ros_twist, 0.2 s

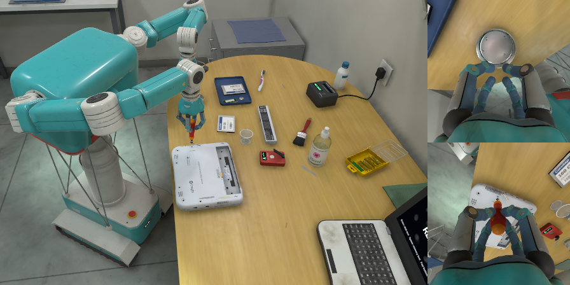R 479 19 884, 1 1 -100, 98 21 1, 17, tips 0 -15 122, 14 0 122, 0 15 122, -16 0 122. L 313 290 840, 0 0 -100, 57 -82 0, 22, tips 0 18 123, 18 0 123, 0 -17 123, -18 0 123. Base. Camera 921 -764 1674, -30 65 -69, 90 44 3

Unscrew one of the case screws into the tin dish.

right_twist: {linear: {x: -0.003, y: 0.000, z: -0.004}, angular: {x: -0.04, y: 0.04, z: -2.08}}
right_gripper: {position: 0.002}
right_thumb: {thumb_x: 0.000, thumb_y: 0.000, thumb_z: 0.000}
right_index: {index_x: 0.000, index_y: 0.000, index_z: 0.000}
right_middle: {middle_x: 0.000, middle_y: 0.000, middle_z: 0.000}
right_ring: {ring_x: 0.000, ring_y: 0.000, ring_z: 0.000}
left_twist: {linear: {x: 0.000, y: 0.000, z: 0.000}, angular: {x: 0.00, y: 0.00, z: 0.00}}
left_gripper: {position: 0.022}
left_thumb: {thumb_x: 0.000, thumb_y: 0.000, thumb_z: 0.000}
left_index: {index_x: 0.000, index_y: 0.000, index_z: 0.000}
left_middle: {middle_x: 0.000, middle_y: 0.000, middle_z: 0.000}
left_ring: {ring_x: 0.000, ring_y: 0.000, ring_z: 0.000}
cmd_vel: {linear: {x: 0.000, y: 0.000}, angular: {z: 0.00}}
